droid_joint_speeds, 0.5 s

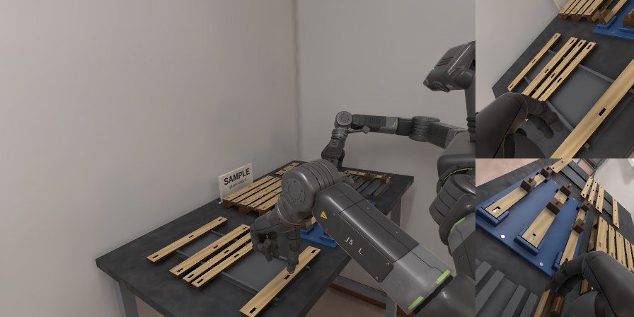R joints 101 53 -83 80 122 -81 -64, 537 -253 68, 0 0 -100, 0 100 0, 31, tips 15 23 124, 24 69 125, 6 69 125, -10 42 56, -22 41 51. L joints 123 110 -84 122 100 -80 -3, 336 452 128, 0 0 -100, -96 29 0, 41, tips 15 -19 125, 24 -75 126, 6 -75 126, -10 -40 66, -21 -39 60. Torso joints 171. Base. Camera 14 907 502, 65 -71 -27, -75 -66 -8

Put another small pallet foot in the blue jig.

[-0.01, -0.38, -0.01, 0.00, -0.12, 0.21, 0.32, 0.83, 0.000, 0.000, 0.000, 0.000, 0.000, 0.000, 0.000, 0.000, 0.000, 0.000, 0.000, 0.000, 0.000, 0.000, 0.000, 0.00, 0.00, 0.01, 0.00, 0.00, 0.00, 0.00, 0.57, 0.000, 0.000, 0.000, 0.000, 0.000, 0.000, 0.000, 0.000, 0.000, 0.000, 0.000, 0.000, 0.000, 0.000, 0.000, -0.001, 0.000, 0.000, 0.000]
